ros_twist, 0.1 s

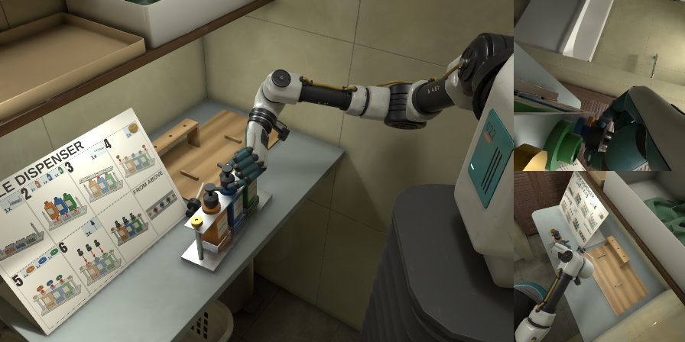R 465 -276 154, 74 44 -51, -52 86 -1, 16, tips 15 25 124, 15 67 125, 7 45 62, -10 42 56, -22 42 51. Base. Camera 339 487 808, 6 -77 -63, -100 -8 0

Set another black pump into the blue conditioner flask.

twist: {linear: {x: 0.000, y: 0.000, z: 0.010}, angular: {x: 0.00, y: 0.00, z: 0.00}}
gripper: {position: 0.002}
thumb: {thumb_x: 0.000, thumb_y: -0.050, thumb_z: 0.010}
index: {index_x: -0.010, index_y: 0.070, index_z: 0.020}
middle: {middle_x: 0.000, middle_y: 0.000, middle_z: 0.000}
ring: {ring_x: 0.000, ring_y: 0.000, ring_z: 0.000}
little: {little_x: 0.000, little_y: 0.000, little_z: 0.000}
cmd_vel: {linear: {x: 0.000, y: 0.000}, angular: {z: 0.00}}
